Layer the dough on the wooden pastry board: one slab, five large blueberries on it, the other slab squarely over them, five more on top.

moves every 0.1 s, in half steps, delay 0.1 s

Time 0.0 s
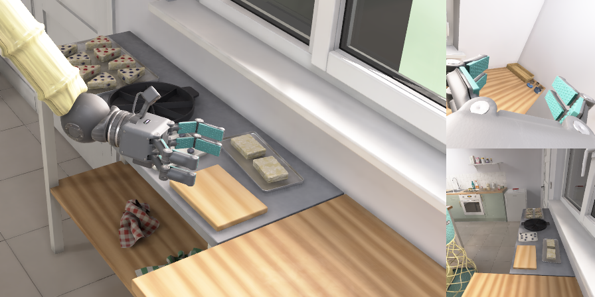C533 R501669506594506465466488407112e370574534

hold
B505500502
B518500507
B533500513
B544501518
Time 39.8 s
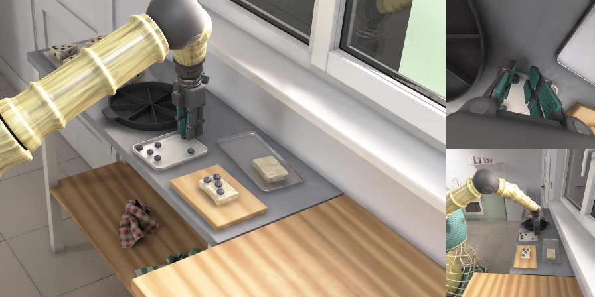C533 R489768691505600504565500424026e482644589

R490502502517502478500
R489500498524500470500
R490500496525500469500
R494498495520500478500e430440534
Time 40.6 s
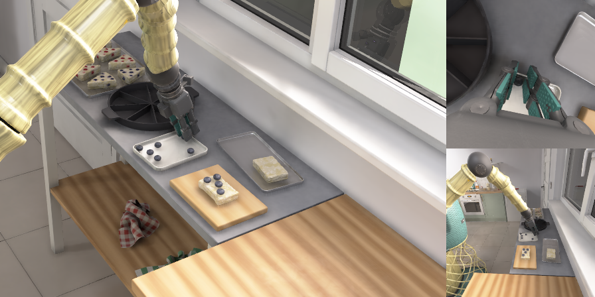C533 R487768691529592525565500424020e464626596

R500498500
R501486499
R502470491500502500500
R514448467500510500500
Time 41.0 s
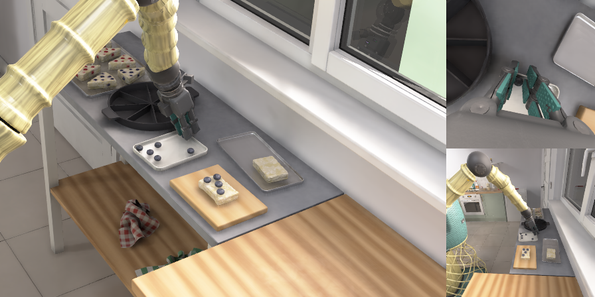C533 R488765690529592525565500424019e464624594

R526434438500520500500
R536446411499526501500
R542468398499532501500e501458436
R545488395499534501500
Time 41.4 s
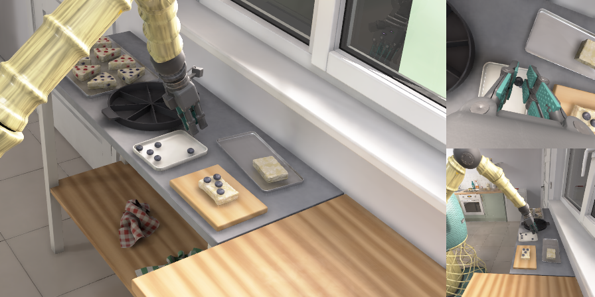C533 R496754670534592518546501411019e463613581

R546498394499534501500
R545500393499534501500
R545500393499534501500
R546500391496534502500e507482453
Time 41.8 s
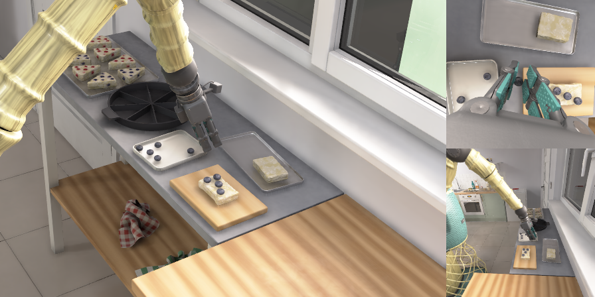C533 R505754649536593511526502403019e462607571

R546500391496534502500e510486450
R546500394499534501500e507488453
R541502400499532501500e506490457
R532510419497526500500e508496473
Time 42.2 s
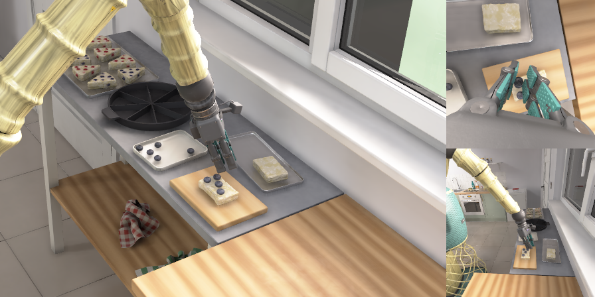C533 R515754626535593501501501400019e464604560

R524518443497518500500e507502493
R512524471e505508510
R504524490e504510517
R499516499499502499500e502508515
